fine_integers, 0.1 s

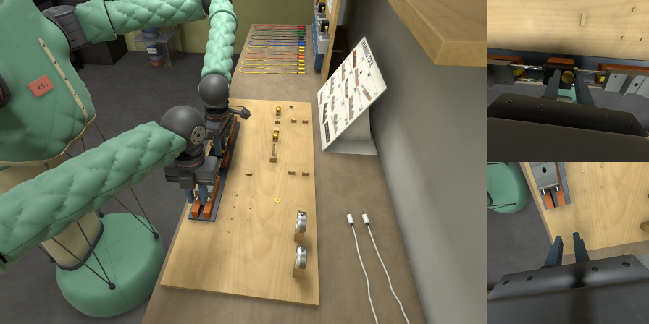R 668 -280 164, 0 0 -100, 100 1 0, 21. L 661 -9 98, 0 0 -100, -14 -99 0, 28. Base. Camera 866 -743 720, -13 73 -67, 99 15 -3
66774,-27970,16372,22047,22322,44,2108,66131,-868,9753,31319,-2222,-36,2822,0,0,0

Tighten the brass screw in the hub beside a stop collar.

66772,-27979,16357,22050,22327,38,2108,66123,-852,9747,30890,5660,-50,2822,-3,3,-1
